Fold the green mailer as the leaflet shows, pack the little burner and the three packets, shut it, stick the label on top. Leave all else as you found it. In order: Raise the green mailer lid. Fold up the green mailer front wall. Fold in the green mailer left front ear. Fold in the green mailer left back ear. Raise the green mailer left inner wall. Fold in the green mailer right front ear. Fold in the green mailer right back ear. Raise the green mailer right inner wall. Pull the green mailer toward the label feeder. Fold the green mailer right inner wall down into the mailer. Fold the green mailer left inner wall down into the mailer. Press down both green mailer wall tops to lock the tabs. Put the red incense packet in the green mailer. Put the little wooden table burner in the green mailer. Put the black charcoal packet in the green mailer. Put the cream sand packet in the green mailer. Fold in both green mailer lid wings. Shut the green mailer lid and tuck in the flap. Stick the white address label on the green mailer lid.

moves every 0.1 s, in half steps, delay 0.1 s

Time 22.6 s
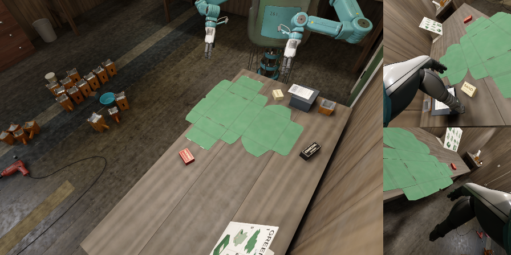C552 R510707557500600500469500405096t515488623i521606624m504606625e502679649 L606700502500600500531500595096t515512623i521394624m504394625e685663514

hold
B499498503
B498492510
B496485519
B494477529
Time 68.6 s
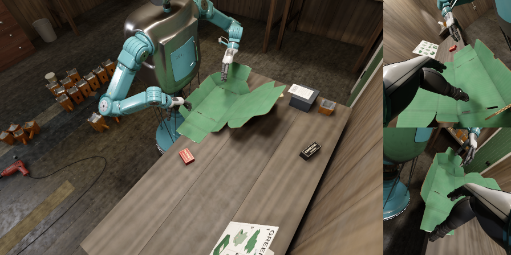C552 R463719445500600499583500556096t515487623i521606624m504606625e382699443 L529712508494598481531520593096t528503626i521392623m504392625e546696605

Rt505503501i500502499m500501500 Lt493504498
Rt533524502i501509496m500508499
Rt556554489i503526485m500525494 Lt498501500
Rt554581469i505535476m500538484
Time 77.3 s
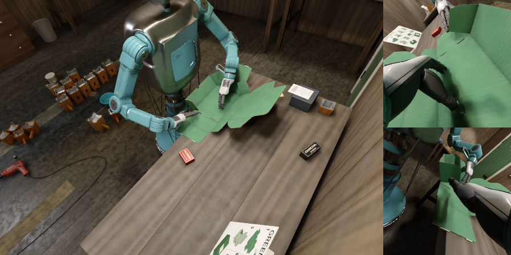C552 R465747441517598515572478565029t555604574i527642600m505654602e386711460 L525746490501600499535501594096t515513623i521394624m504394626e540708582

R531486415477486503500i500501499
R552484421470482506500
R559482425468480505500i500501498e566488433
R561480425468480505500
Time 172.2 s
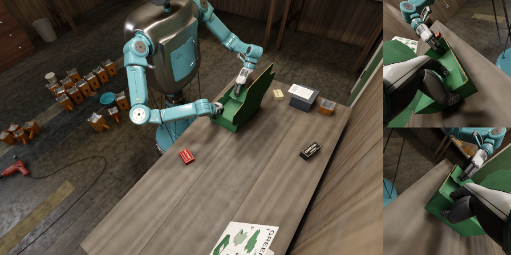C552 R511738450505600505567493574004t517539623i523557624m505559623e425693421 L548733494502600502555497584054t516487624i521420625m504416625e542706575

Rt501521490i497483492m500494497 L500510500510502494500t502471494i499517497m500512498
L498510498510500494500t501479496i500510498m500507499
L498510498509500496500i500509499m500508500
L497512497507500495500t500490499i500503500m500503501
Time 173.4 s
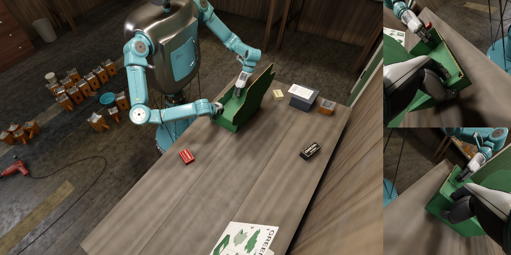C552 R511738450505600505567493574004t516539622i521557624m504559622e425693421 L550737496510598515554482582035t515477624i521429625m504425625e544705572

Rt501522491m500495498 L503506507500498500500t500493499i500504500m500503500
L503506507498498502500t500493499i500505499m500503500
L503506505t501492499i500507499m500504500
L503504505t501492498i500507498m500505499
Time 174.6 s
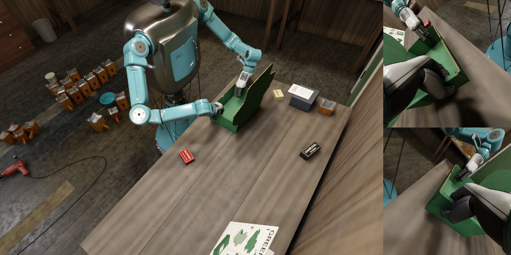C552 R511738450505600505567493574004t516540623i521558624m504559623e425693421 L551738498510598515554482582019t515468623i521436625m504432625e543705575

Rt500521491 L505508505504500499500t501484495i500513496m501507498
Lt501483495m501508498
L503508505502500498500
Lt501482493i499514495m500508497
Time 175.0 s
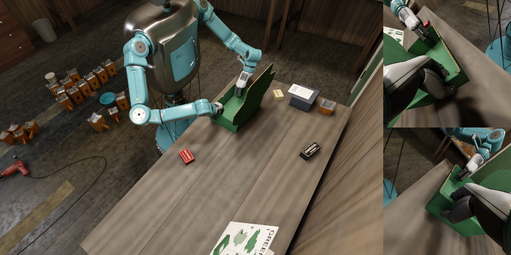C552 R511738450505600505567493574004t515540623i521558624m504559623e425693421 L551738498510598515554482582018t516468623i521436625m504432625e544705574

L505506507495500505500t501481493i499515495m500509497
L507504508488500510500t501480493
L507502508483500513500t501480492i499516494
L505500507481500512500t502479492i499518494m500510497
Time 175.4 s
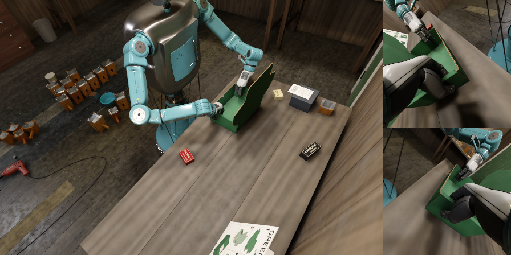C552 R511738450505600505567493574004t515540623i521558624m504559623e425693421 L551738499504600507555492583014t516465622i521437625m504435624e543706578

L503500505481500512500t502479492i499519493
L503496503481500512500t502480492i500519493m500509497
L500496500488500508500t501481492i500516493m500507497
L500498498495500503500t502480492i500517493
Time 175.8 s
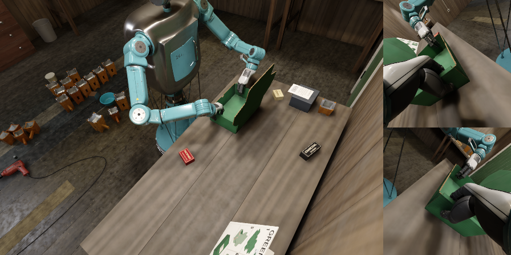C552 R511738450505600505567493574004t515540623i521558624m504559623e425693421 L552738499497600495555506583004t516461621i521443624m504440623e541707582

Lt502479492m501507498
Lt502479491
L498500500i498517492m500508497
hold
Rt500516493i499487494m500495498 L498502500t501484493i498513494m500506497
Rt500506498i500495498m500498499 Lt500494498i500505498m501502499
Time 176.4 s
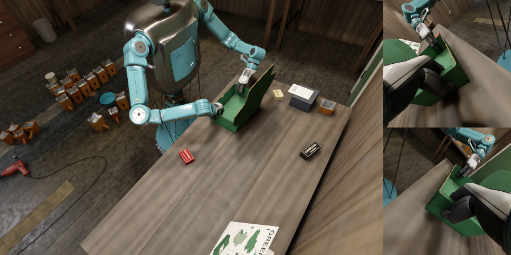C552 R511738450505600505567493574004t515539623i520558624m504559623e425693421 L552738499496600495555507583004t516461622i520442624m504440624e541707582

Rt500499500i500501500m500501500 Lt500501500i501500500m501499500
Rt500499500 Li502499500m501499500
Rt500499500i500502500m500502500 Lt500502500i501498500m500498500
Rt500499500i500502500m500503500 Lt501502500i501498500m500497500
Rt500493500i500506500m500506500 Lt500507500i500494500m500494500
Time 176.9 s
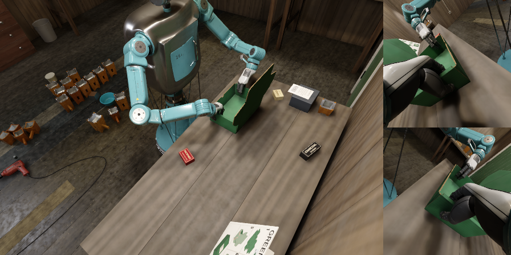C552 R511738450505600505567493574009t515537623i521560624m504561623e425693421 L552738499496600495555507583008t516463622i522441624m505438624e541707582

Rt500483500i500513501m500513501 Lt500516502i500488501m500488501
Rt500483501i500512501m500512502 Lt499515502i499488501m499490501
Rt500489501m500507502
Li499496500
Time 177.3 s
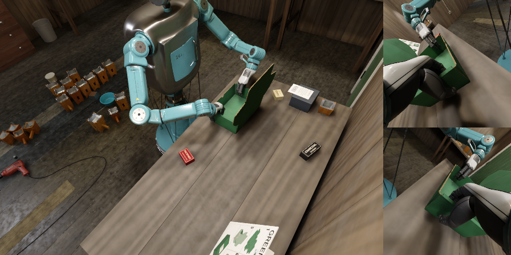C552 R511738450505600505566493574033t515523624i521571625m504572624e425693421 L552738499496600495555507583032t515476624i522430625m505428625e541707582

Lt500502500
Ri500501500
hold
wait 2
R500464500 L500464500
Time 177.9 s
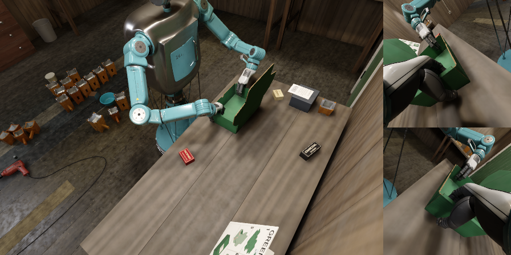C552 R511738450505600505566493574040t515519624i521574625m504574625e425693421 L552738499496600495555507583039t515480624i521426625m504426625e541707582

R500426500 L500428500
R501410496 L502412498
R505420489t500503500i500498500m500497500 L509422498500502500500t500497500i500502500m500503500
R517458461502498498500t500505500i500496500m500495500 L536456494498506502500m500501500
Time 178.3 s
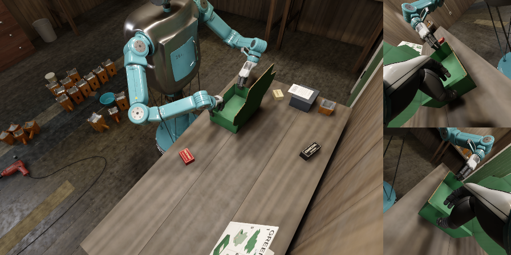C552 R512722449505600505567493574039t515520625i521574625m504574625e426687418 L552722499497600495556506583038t515480624i521426625m504427625e546703580

R525494440502496498500i500496500 L559492491497510503500t501487498i500508499m500504499
R520508455502498498500t500504500i500498500m500499500 L547506492t500497500i500503500m500503500
R508504483t501512498i500493499m500497499 Lt501492498i500505499m500504499
Rt500502500i500499500m500499500 Lt500503501i500499501m500501501
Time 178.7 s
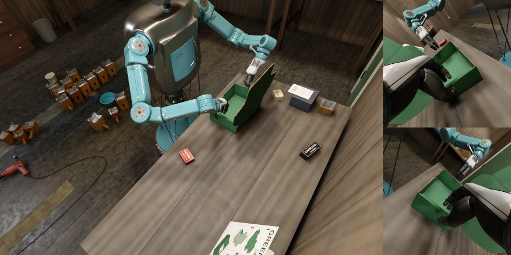C552 R516721441506600507565491575028t515526624i521569625m504570625e429686417 L561721497494600494559508580026t515473623i521432625m504431625e549699576

R500500500500500500500t500498500 Lt500496500i500503500m500501500
Lt501489497i499508498m500503499
Rm500501500 Lt500503501i500499500m500499500
R500502500 L500500500m500499501
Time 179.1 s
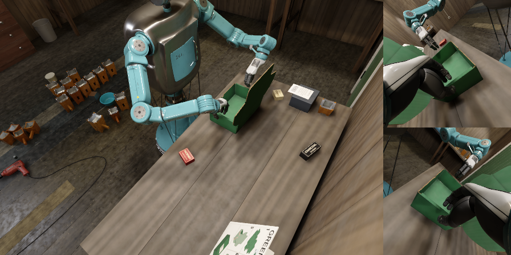C552 R516721441506600507565491575029t515525624i521569625m504569625e430686417 L561721498495600494559508580016t516466622i521437624m504433624e549699576

R500510500 L502510500m500498501
R500520500 L502520498
R500524500 L500524500
R500522500 L500522500
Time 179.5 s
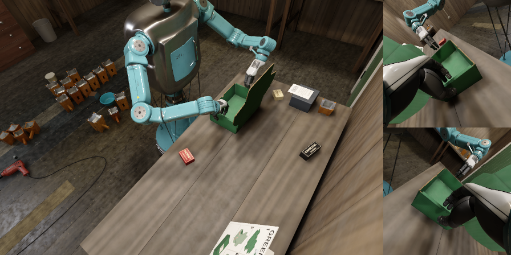C552 R516724441506600507565491575030t515525624i521569625m504569625e429688418 L561724497495600494559508580029t515475625i521431625m504431625e549700577

R500522500 L500522500
R500524500 L500526500
R500532500 L502532502
R498538498 L503538503
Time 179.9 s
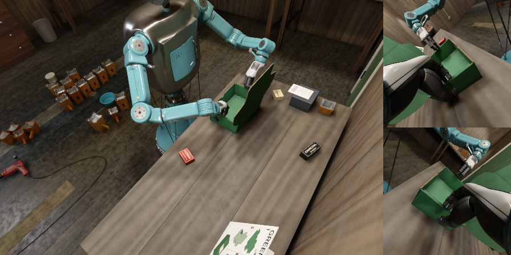C552 R516726441508599507565489575028t515525624i521569625m504567622e429689419 L561726497495599491559510580028t515475625i521432625m504433622e548701577

R497536497m500503504 L503538503i500498501m500497504
R495530495 L503532505
R495506495m500505506 L503508505m500496506
R495478495i501500500m500505506 L505480505m500495507
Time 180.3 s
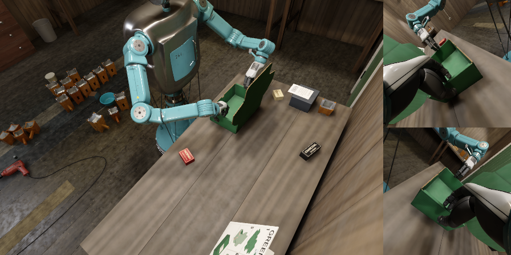C552 R516726441508599508565489575029t515525624i521570625m504568623e429689419 L561726497495599491559510580029t515475625i521429626m504433623e548701577

R498456498m500505505 L503456503m500495505
R500440500m500501501 L500440500i500501500m500498501e513484487
R498458500m500498498 L498458502m500502498
Ri499500500 L498486500
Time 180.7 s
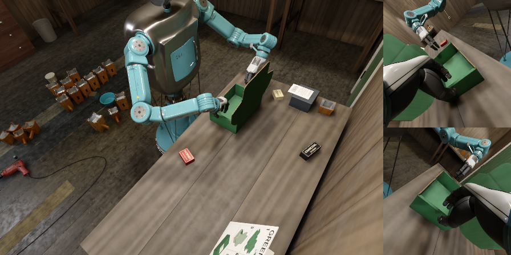C552 R515717441506600507565491575031t515525624i522570625m504571627e430685417 L561717498495600493559508580031t515475625i521430626m504429627e550699575

R502498500 Lm500502498
hold
R497500497t500497500i500503500m500503500 L499500504500498500500t500502500i500499500m500499500
R475504476500504500500t500491500i500508500m500509500 L498498518500488500500t500504500i500496500m500496500
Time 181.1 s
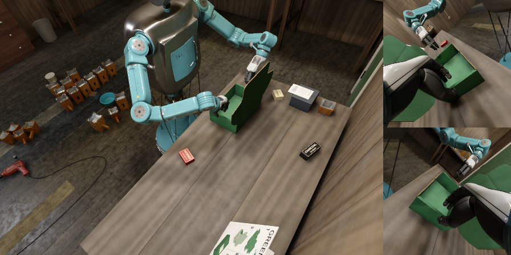C552 R515717441506600507565491575031t515524624i521570625m504570625e430685417 L561717498495600493559508581030t515476625i521431626m504431625e550698575

R453506455500508500500t500497500i500502500m500503500 L497498534502474502500t500502500i500499500m500498500
R440506446500510500500t500494500i500506500m500506500 L493498543502466502500t500506500i500494500m500494500
R439504444500512500500t500498500i500502500m500501500e428476490 L492498545502466502500t500501500i500499500m500499500
R441506444500512500500t500492500i500508500m500507500 L494498544503466503500t500506500i500494500m500494500
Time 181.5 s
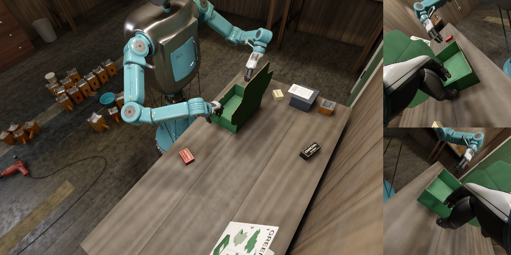C552 R506718432507600507570491571043t515518624i521576625m504576625e421683415 L560716505495600493542508590038t515480625i521426626m504426626e548701584

R441506444500510500500t500498500i500501500m500501500 L494500544503466503500t500501500i500500499m500499500
R441506444500510500500t500494500i500506500m500506500 L494500546503468503500t500506500i500494500m500494500
R441506442500512500500t500490500i500509500m500510500 L494498546502468502500t500501500i500499500m500499500
R439506444502512500500t500485500i500515500m500515500 L494500544502466502500t500506500i500494500m500494500
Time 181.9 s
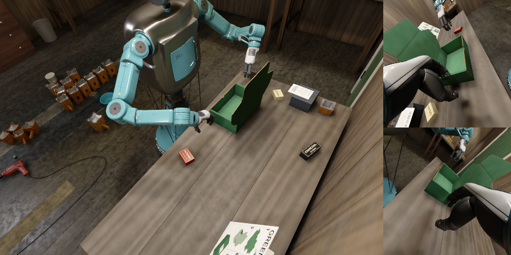C552 R492719418508600506576490564058t515511624i521583625m504583626e403677414 L558716516495600494516507599047t515484625i521422626m504422626e542703599

R439506444500510500500t500486500i500513500m500513500 L496502544501466504500t500501500i500499500m500499500
R441506444500510500500 L498502549501468504500t500507500i500494500m500494500
R441506444500510500500 L498502549502468502500t500506500i500494500m500495500e463504547
R441506444500510500500i500501500 L498502549503466503500e460504542
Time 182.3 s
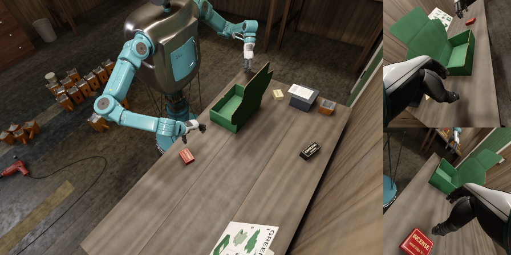C552 R480720407509599506580489559083t515497624i521596625m504596626e395672415 L558716524494600493494507600055t515488625i521418626m504418626e537703608

R441506444500512500500 L498504549502466502500e458502542
R441506444500512500500m500501500 L499504549502466502500
R444506449500510500500 L500504545502468502500
R465502466500506500500 L500502529502480502500
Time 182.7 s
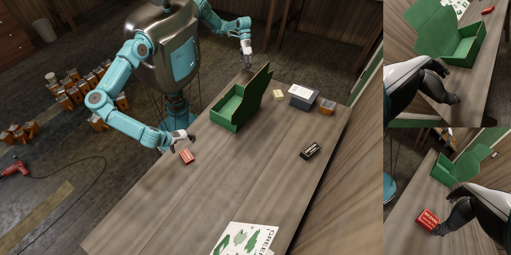C552 R468721395510599505585489552085t515497624i521597625m504597626e388665416 L557716535494600492469506595062t515492625i521414626m504415626e527704617

hold
hold
hold
hold
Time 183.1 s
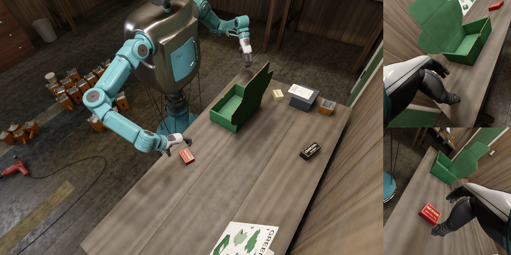C552 R465721392510599505586489550085t515497624i521597625m504597626e386663417 L557717537494599492463505593062t515492625i521414626m504415626e524704620

hold
R500502502 L500500500
hold
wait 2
R507528506500498500500
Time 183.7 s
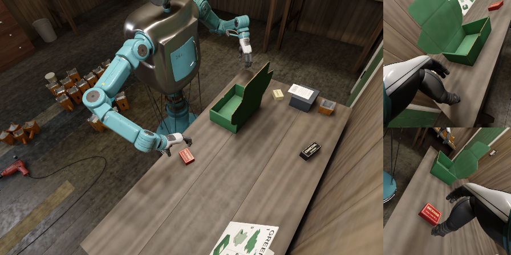C552 R465721392510599505586489550085t515497624i521597625m504597626e386663417 L557717537494600492463505593062t515492625i521414626m504415626e524704620

R516556512500496500500t500502500i500498500m500498500
R519570514t501504501m500499500e522542501
R517568514500498500500t500502500m500498500e522538501
R517564514m500500499
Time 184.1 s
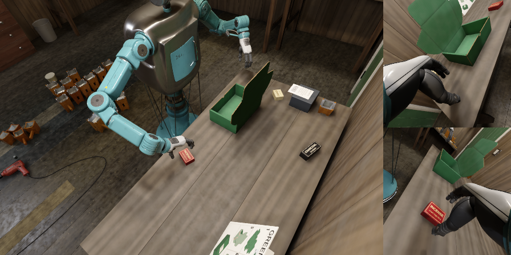C552 R467731394510599506585489552082t515498625i521595625m504596626e389669417 L557717537494600492463505593062t515492625i521414626m504415626e524703620

R518560512t500504500i500497500m500499499
R514544509t500501500i500498500m500498500
R509528506i500499500m500499500
R504514501t500504500i500497500m500497500
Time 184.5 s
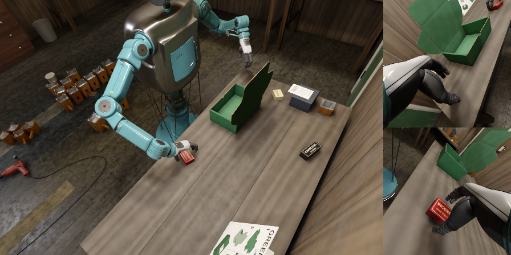C552 R471743397510599506584489552077t515501625i521593625m504595625e393677418 L557717537494600492463505593062t515492625i521414626m504415626e524704620

Rt500501500i500498500
Rt500501500m500499500
Rt500506500i500496500m500497500
Rt500503500i500495500m500495501
Rt500503500i500495500
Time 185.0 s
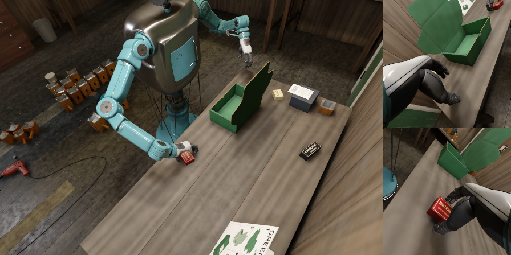C552 R471745397510599506584489552070t515505625i521589625m504591625e394678418 L557717537494600492463505593062t515492625i521414626m504415626e524704620

Rt500503500i500495500m500495500
Ri500495500m500495500
Ri500495500m500495500
Rt500503500i500495500m500495500
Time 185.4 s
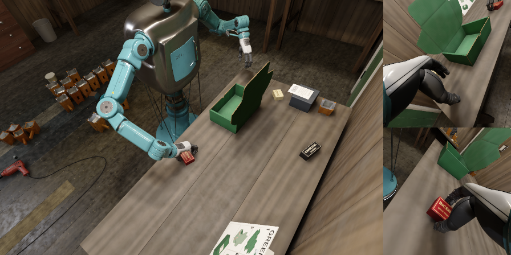C552 R471745397510599506584489552060t515508625i521583625m504585625e394678418 L557717537494600492463505593062t515492625i521414626m504415626e524704620

Rt500503500i500495500m500495500
Rt500503500i500495500m500495500
Rt500503500i500495500m500495500
Rt500504500i500495500m500495500
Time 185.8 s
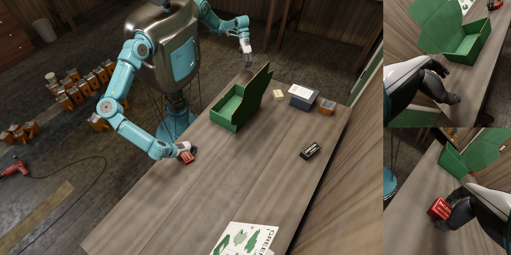C552 R471745397510599506584489552051t515511625i521577625m504579625e394678418 L557717537494600492463505593062t515492625i521414626m504415626e524704620

Ri500498500m500495500
Rt500499500i501500500m500495500
Rt500501500i500499500m500499500
Rt500506499i500495499m500499499
